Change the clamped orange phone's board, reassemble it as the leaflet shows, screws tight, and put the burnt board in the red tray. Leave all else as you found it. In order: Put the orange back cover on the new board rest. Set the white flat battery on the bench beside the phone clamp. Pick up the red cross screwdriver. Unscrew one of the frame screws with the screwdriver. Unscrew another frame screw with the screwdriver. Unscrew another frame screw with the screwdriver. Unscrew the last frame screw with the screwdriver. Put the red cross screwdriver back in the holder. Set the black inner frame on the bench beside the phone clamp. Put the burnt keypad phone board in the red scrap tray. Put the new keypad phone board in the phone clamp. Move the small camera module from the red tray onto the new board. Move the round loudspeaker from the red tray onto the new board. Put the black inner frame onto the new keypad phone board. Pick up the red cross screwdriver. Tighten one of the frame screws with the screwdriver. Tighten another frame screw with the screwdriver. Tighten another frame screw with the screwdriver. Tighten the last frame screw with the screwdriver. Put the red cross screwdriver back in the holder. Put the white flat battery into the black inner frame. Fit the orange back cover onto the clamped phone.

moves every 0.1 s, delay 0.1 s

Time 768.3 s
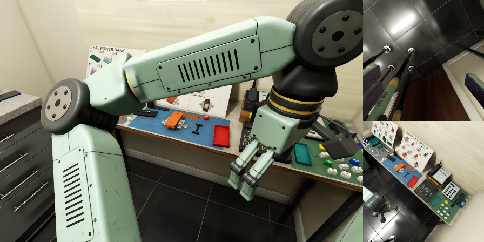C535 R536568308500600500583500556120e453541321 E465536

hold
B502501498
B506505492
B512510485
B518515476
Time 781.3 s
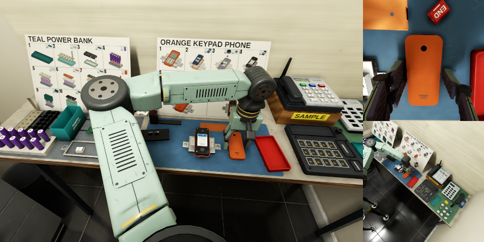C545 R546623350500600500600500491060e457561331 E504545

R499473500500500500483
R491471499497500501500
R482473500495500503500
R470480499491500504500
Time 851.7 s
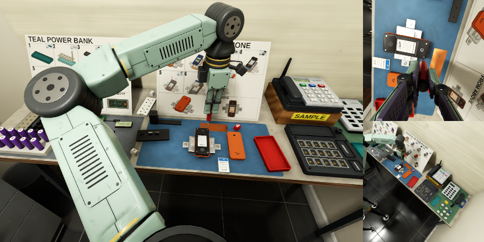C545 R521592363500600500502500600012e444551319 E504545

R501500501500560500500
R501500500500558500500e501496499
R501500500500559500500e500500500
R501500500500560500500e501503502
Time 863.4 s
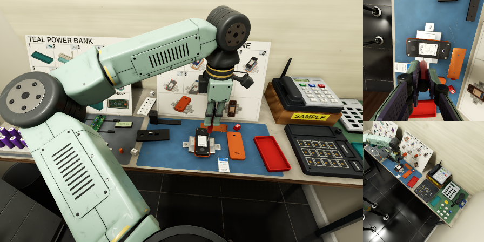C545 R519591346500600500520500598012e437550313 E504545

R499500486499553500500e496502497
R498500487499552501500e496499496
R498501488500548500500e497500496
R499502490500537500500e497503498
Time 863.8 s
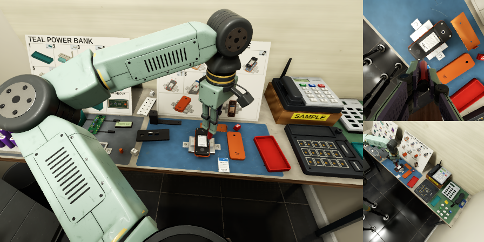C545 R519591341500600500581500558012e436550311 E504545

R500503493500525500500
R500503497500512500500
R500503499
R500502500500501500500
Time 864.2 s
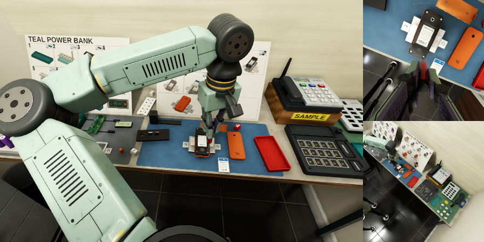C545 R519592338500600500595500531012e435552312 E504545

hold
hold
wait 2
R500501500
R500502500
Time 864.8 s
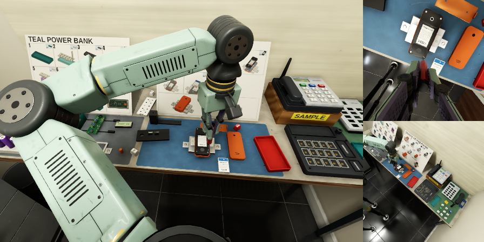C545 R519592338500600500595500530012e435552312 E504545

R500504500
R500505500
hold
R500504500
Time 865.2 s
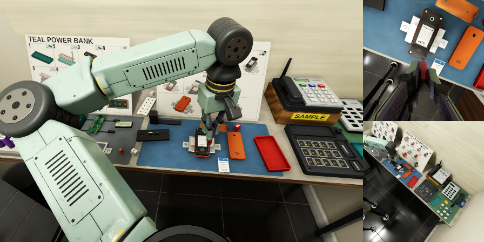C545 R519593338500600500595500530012e435553312 E504545

hold
hold
R500504500499476500500
R500504500499452500500
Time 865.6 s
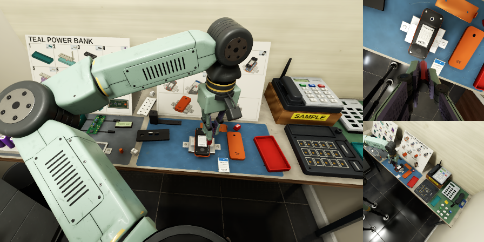C545 R519593338500600500595500530012e435553312 E504545

R500504499500442500500
R500504499500440500500
R500504499500441500500e499487492
R500504499500441500500e499502500
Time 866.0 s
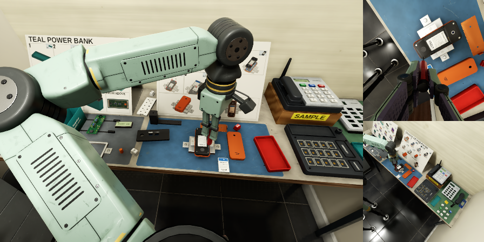C545 R519593338500600500549500587012e435543307 E504545

R500504500499441500500e499502500
R500504500499441499500e499501499
R500504499500440500500e498504501
R500504499500440500500e498504501
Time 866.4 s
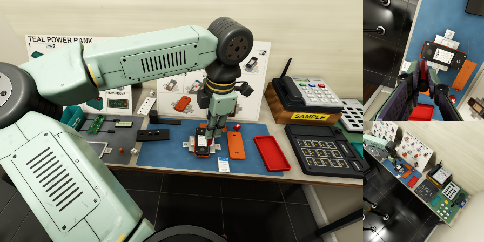C545 R519593338500600500468500595012e435542306 E504545

R500504499499440500500e499502501
R500504500499440500500e499502501
R501504499500440500500e500500500
R501504500500441500500e500502501
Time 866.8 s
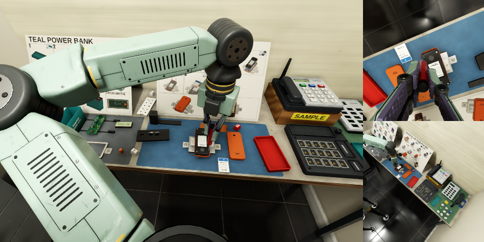C545 R519593338500600500407500537012e435543307 E504545

R501504500500440500500e499501500
R500504500499440499500e500500499
R500504500500441499500e499504501
R501504500500444500500e500503502
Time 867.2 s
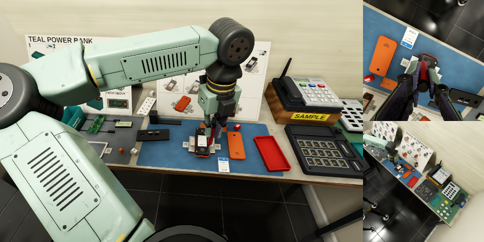C545 R519593338500600500410500456012e435542306 E504545

R501502500499464500500e501501502
R500500500499486500500
R500498500
R500498500500503500500
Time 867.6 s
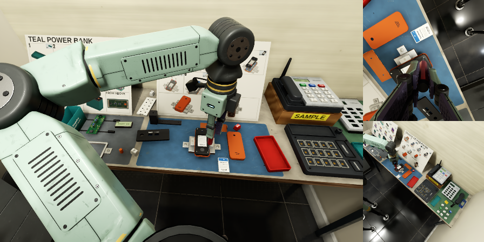C545 R519593338500600500446500416012e435542307 E504545

R500498500500523500500
R500499499500546500500e499525513
R500500500500558500500
R500501500500559500500e500514507
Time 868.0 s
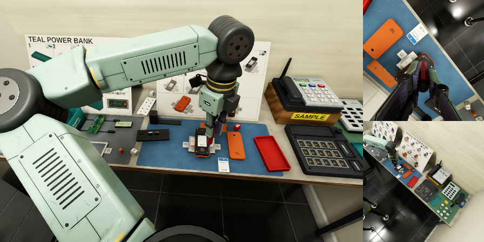C545 R519592338500600500422500438012e435547309 E504545

R500500500500560500500e500497499
R499500499500558500500e499499499
R499500500500559500500e499501500
R500500500500559500500e500502501
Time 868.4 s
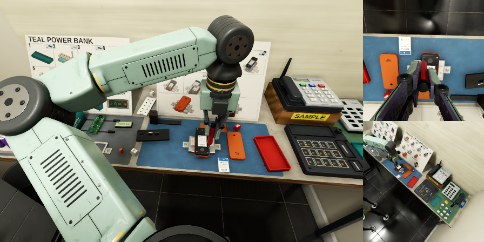C545 R519592338500600500402500518012e435550311 E504545

R500500500500560500500e499501500
R500500500500559500500e499498498
R500500501500559500500e499501500
R500500501500560500500e500500500
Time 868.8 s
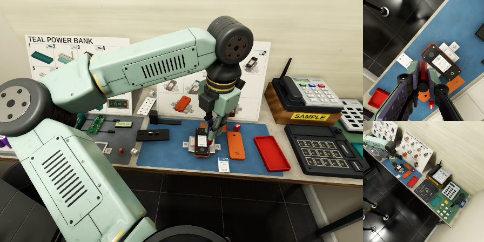C545 R519592338500600500449500586012e435550311 E504545

R500500500500559500500e500496498
R500500500500559500500e500501501
R500500500500558500500e500499500
R500500501500559500500e500502501
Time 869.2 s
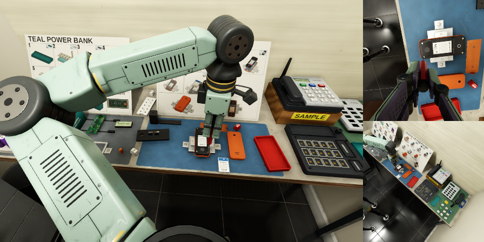C545 R519592338500600500542500591012e435551311 E504545

R500500501500559500500e500502501
R501500500500560500500e501502502
R501500500500558500500e500497499
R500500500500560500500e501499500
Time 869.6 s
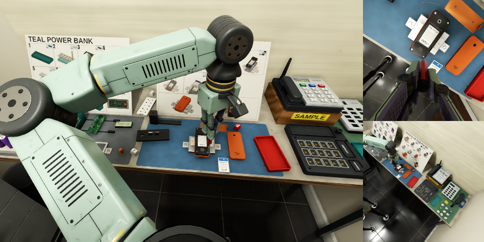C545 R519592338500600500592500538012e435551311 E504545

R500500500500560500500e500500500
R501500500500554500500e500501501
R501501500500535500500e500496498
R500502500e500492496
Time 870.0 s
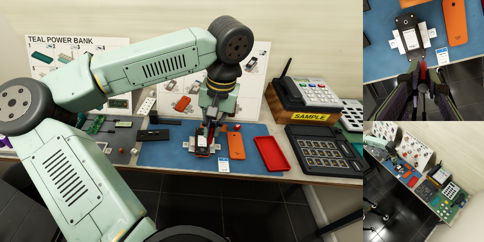C545 R519592338500600500590500457012e435551311 E504545

R499503500e499494496
R500504500500500500500
R500504500
hold
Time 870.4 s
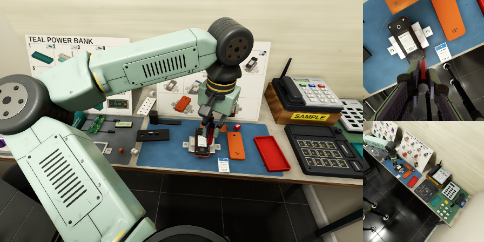C545 R519593338500600500584500446012e435549310 E504545

hold
R500504500500476500500
R500504500500452500500
R500504500500440500500e499484490
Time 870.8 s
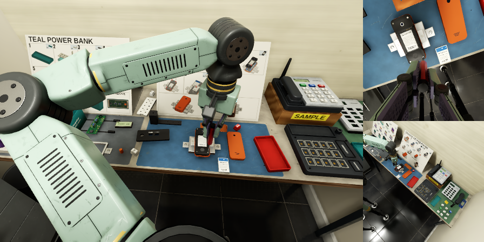C545 R519593338500600500597500476012e435545308 E504545

R499504500500441500500e499493495
R499504500500440500500e500499499
R499504500499440500500e499502500
R500504500499440500500e500500500
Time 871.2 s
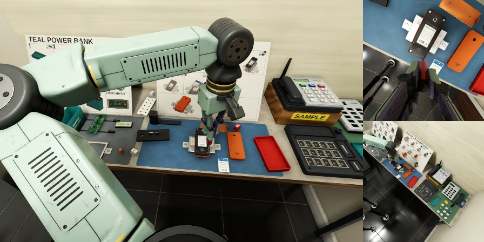C545 R519593338500600500582500557012e435543307 E504545

R500504499499440500500e499502501
R500504499500439500500e499501500
R500504499500440500500e499500499
R500504500499440499500e499504501
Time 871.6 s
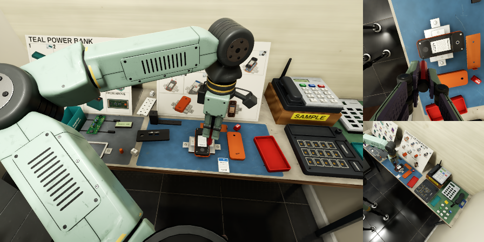C545 R519593338500600501522499598012e435542307 E504545

R500504500499440499500e498507502
R500504499499440499500e499501499
R500504499500440500500e499502500
R500504499500439500500e499503501
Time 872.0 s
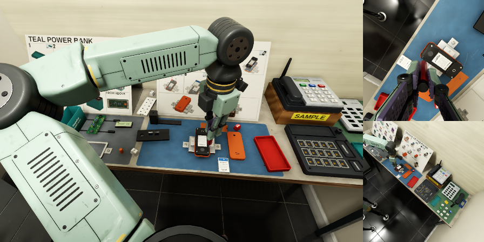C545 R519593338500600501433499574012e435542306 E504545

R500504500499439499500e499503501
R500504500499439499500e499504501
R501504499500439499500e500501500
R501504499500439500500e500500500
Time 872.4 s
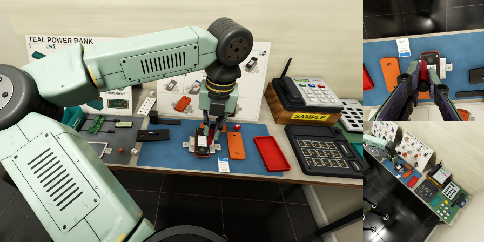C545 R519593338500600501400500496012e435542306 E504545

R501504500500440500500e499504502
R500504500499440499500e500501500
R500504500499444499500e499502500
R500502500500464500500e499503501
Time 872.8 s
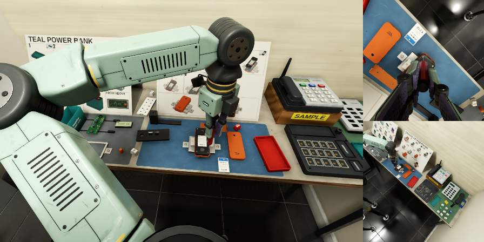C545 R519593338500600500429500430012e435542306 E504545

R501500500500485500500
R500498500
R500498500500503500500
R500498500500524500500
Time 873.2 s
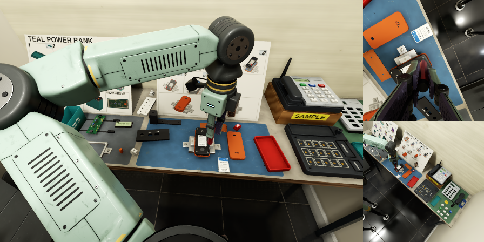C545 R519592338500600500444500417012e435543307 E504545

R500499500500545500500e499516509
R500500500500557500500
R500500500500560500500e500513507
R500501500500560500500e501510505
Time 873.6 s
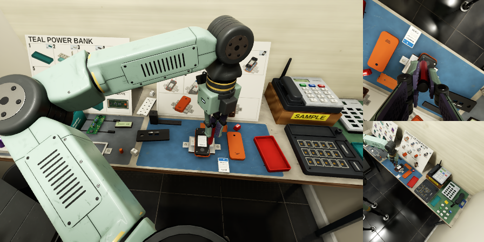C545 R519592338500600500403500475012e435550310 E504545

R500500500500560500500e501501501
R500500500500559500500e500503502
R499500500500559500500e500500500
R500500500500558500500e500496498
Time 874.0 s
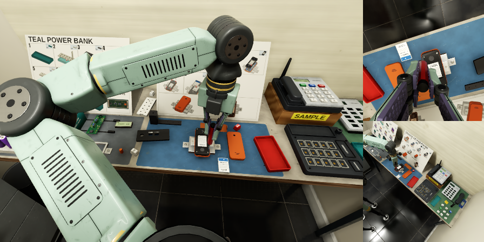C545 R519592338500600500412500548012e435551311 E504545

R500500500500559500500e500500500
R500500501501559500500e500500500
R500500501500559500500e499503501
R500500500500560500500e500502501
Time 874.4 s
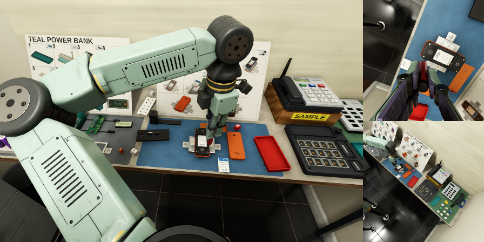C545 R519592338500600500478500598012e435551311 E504545

R500500500500560500500e500498499
R500500500500560500500e500500500
R500500500500559500500e500500500
R501500500500559500500e501500501
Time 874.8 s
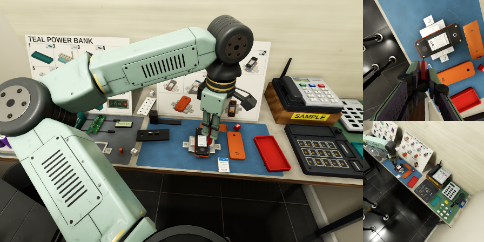C545 R519592338500600500560500580012e435551311 E504545

R500500500500559500500e501500501
R500500500500560500500e500497499
R500500500500559500500e500500500
R500500500500560500500e501501501
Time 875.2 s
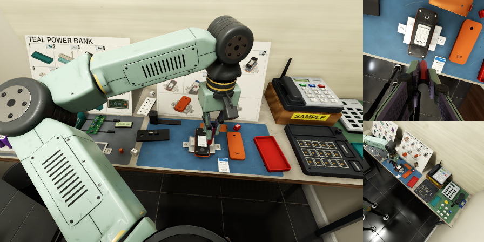C545 R519592338500600500600500508012e435551311 E504545

R501500500500557500500e500502501
R500501500500536500500e500495498
R500502500500513500500e500492496
R500504500
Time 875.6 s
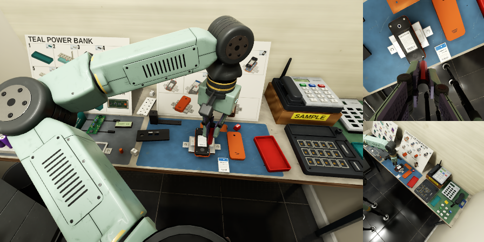C545 R519593338500600500585500447012e435551311 E504545

R500505500
hold
R500503500
hold
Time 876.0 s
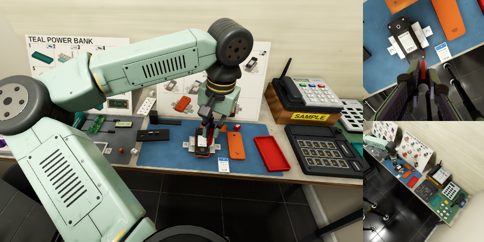C545 R519593338500600500584500446012e435549310 E504545

hold
R500503500500476500500
R500503500500452500500e500476487
R500503500500442500500e500483490
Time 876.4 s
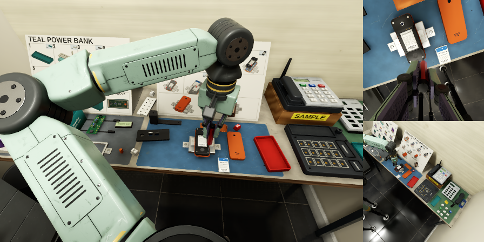C545 R519593338500600500597500475012e435545308 E504545

R500503500500440500500e500493496
R499503500500440500500e501500500
R499503500500440500500e499501500
R499503500500439500500e500500499
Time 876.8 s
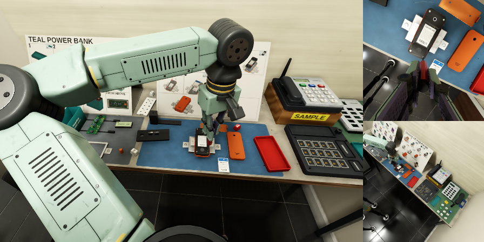C545 R519593338500600500588500548012e435543307 E504545

R499503500499440500500e500501500
R499503500499440500500e500500500
R500503499499440500500e499499499
R500503499499439500500e500502501
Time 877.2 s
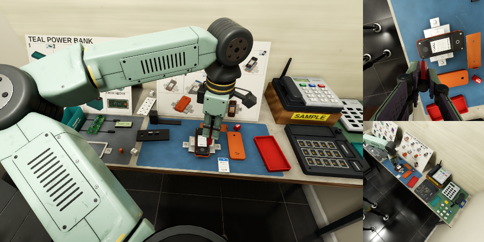C545 R519593338500600500523500597012e435543306 E504545

R500503499499439500500e499506503
R500503499499439500500e499501500
R500503499499439500500e499501500
R500503499500438500500e499502500
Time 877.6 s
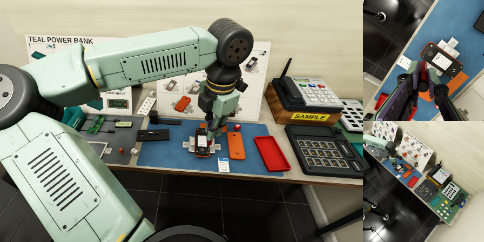C545 R519593338500600501441500581012e435543307 E504545

R500503499499439499500e500501500
R500503499499440499500e499502500
R501503499499439499500e500501500
R501503499499440500500e500501501
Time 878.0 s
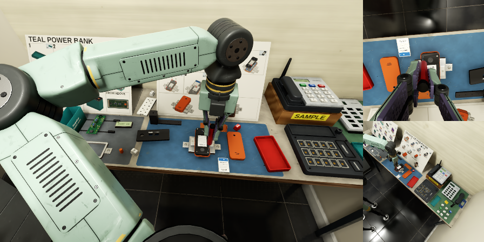C545 R519593338500600501400500508012e434542306 E504545

R501503499499440500500e500504503
R500503499500439499500e500501500
R500503500500443499500e500503501
R500501500499463499500
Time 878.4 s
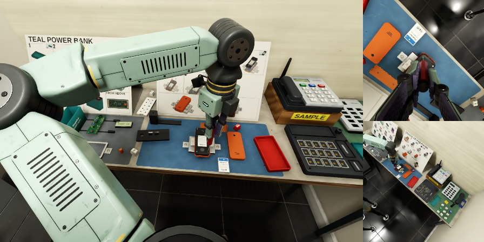C545 R519593338500600501429501429012e435542306 E504545

R501498500499486500500
R501497500
R500497499500503500500
R499499500500524500500
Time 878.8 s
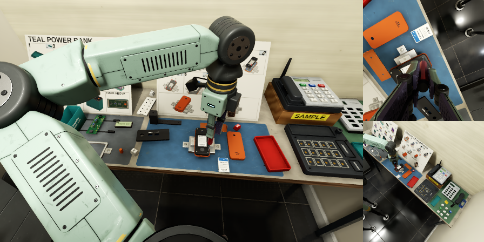C545 R519592338500600500446500416012e435542306 E504545

R500500500500545500500
R500500500500556500500
R500500500500559500500e500513507
R499500500500560500500e501507504
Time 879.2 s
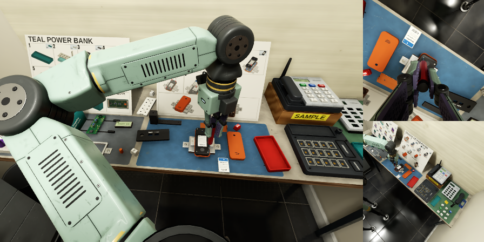C545 R519592338500600500406500465012e434549310 E504545

R500499500500560500500e500500500
R500500501500560500500e501503502
R500500501500560500500e501500501
R500500500500560500500e499497498
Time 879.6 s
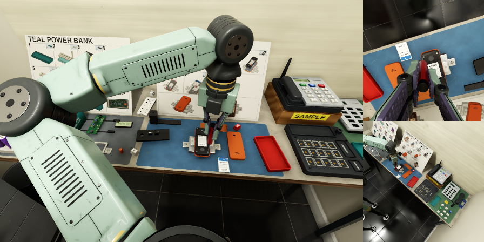C545 R519592338500600500418500558012e435551311 E504545

R500500500500558500500e499501500
R500500500500560500500e500500500
R500500501500559500500e500497499
R500500500500559500500e500500500
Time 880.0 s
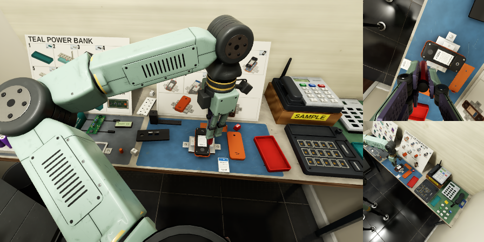C545 R519592338500600500478500598012e435551311 E504545

R500500500500560500500e500500500
R500500500500560500500e500504502
R500500500500559500500e501500501
R501500500500560500500e500495498
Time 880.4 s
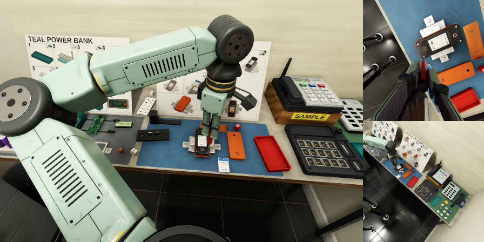C545 R519592338500600500569500573012e435551311 E504545

R500500500500558500500e500500500
R500500500500559500500e500501500
R500500500500559500500e501503502
R500500500500559500500e500500500
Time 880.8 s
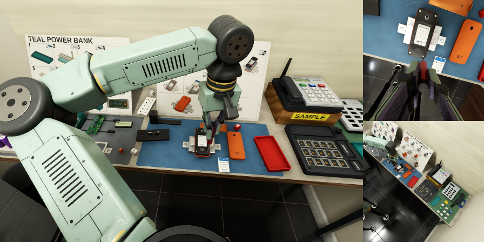C545 R519592338500600500600500496012e435551311 E504545

R501500500500555500500e499494497
R500501500500536500500e500492496
R500502500
R500504500
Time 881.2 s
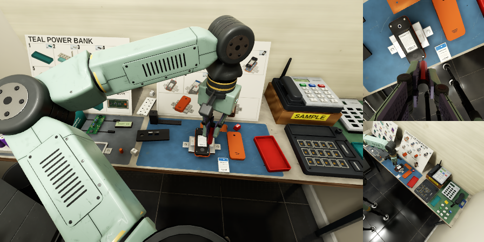C545 R519592338500600500584500446012e435549310 E504545

R500505500500500500500
hold
hold
R500503500500476500500
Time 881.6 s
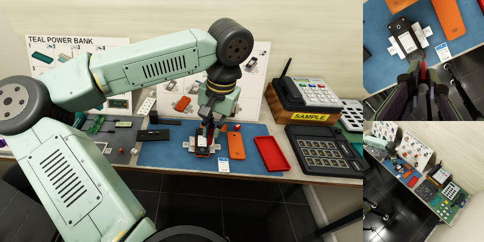C545 R519593338500600500584500446012e435549310 E504545

R500503500500452500500e500476487
R500503500500441500500e500482490
R500503500500440500500e501489494
R499503500499439500500e501498499
